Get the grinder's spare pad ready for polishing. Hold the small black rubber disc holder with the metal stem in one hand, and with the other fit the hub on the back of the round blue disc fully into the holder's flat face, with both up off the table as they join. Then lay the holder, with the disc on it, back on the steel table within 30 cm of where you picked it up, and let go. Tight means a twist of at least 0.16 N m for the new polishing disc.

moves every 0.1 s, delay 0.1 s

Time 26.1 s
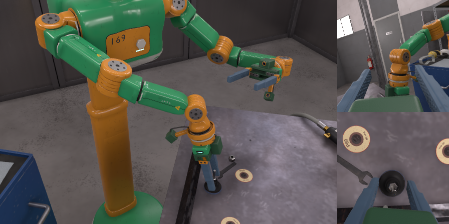C537 R533674402527596489466499406045e469600416 L548618434431482430428512569070e544624497

R495460501
R495458502
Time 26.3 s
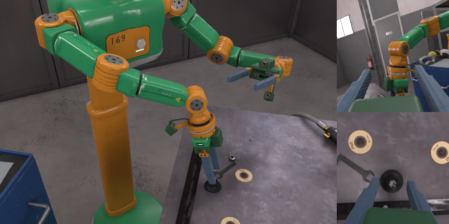C537 R533666402527596489466499406045e468595413 L548617434431481431428512569070e544624497

R496463502
R497473502
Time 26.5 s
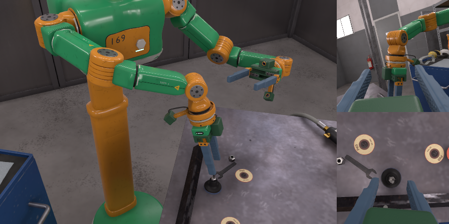C537 R532656402527596489466499406045e465588410 L548617434431481431428512569070e544624497

R497484501
R498493501
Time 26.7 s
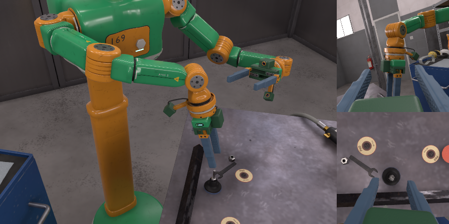C537 R532652402527596489466499406045e465586409 L548617434431481431428512569070e544624497

R498498501
hold
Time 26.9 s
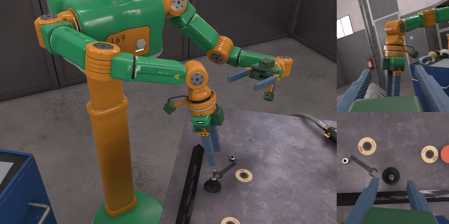C537 R532652402527596489466499406045e465585409 L548617434431481430428512569070e544624497

hold
hold
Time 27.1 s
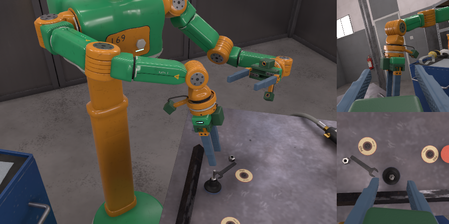C537 R532652402527596489466499406045e465585409 L548617434431482430428512569070e544624497

hold
hold
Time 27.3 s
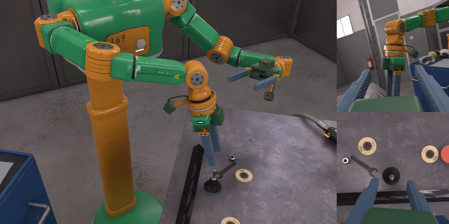C537 R532652402527596489466499406045e465585409 L548617434431482430428512569070e544624497

hold
hold
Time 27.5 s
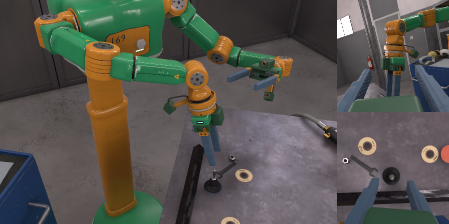C537 R532652402527596489466499406045e465585409 L548617434431482430428512569070e544624497

done
